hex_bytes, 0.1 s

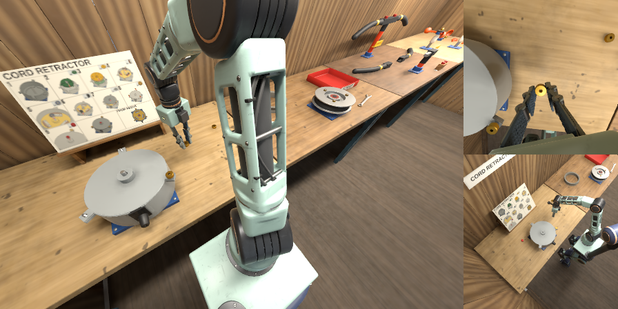R -197 468 460, 1 100 0, 57 -1 82, 25. Base. Camera 1461, 0 77 64, 100 0 0

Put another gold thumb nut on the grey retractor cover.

8FA7707AD80280B63AE3A800800800
